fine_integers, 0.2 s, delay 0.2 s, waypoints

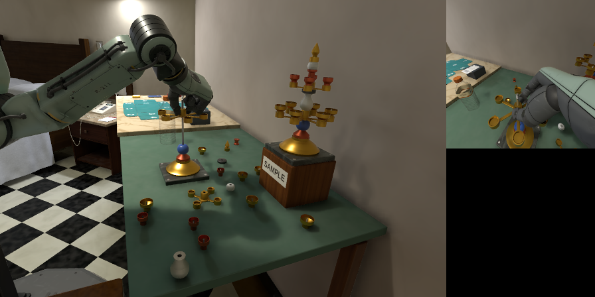R 443 207 201, -26 53 -81, 88 47 2, 4, tips 21 40 148, 21 73 150, 9 54 75, -13 51 68. Base. Camera 493 -496 366, 9 93 -37, 100 -8 5
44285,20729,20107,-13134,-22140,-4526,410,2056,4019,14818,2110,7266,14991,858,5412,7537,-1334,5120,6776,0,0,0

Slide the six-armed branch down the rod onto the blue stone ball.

44269,20678,13319,-13184,-22148,-4560,0,2244,5415,14367,2300,5913,14525,854,5415,7573,-1334,5116,6843,32,0,6
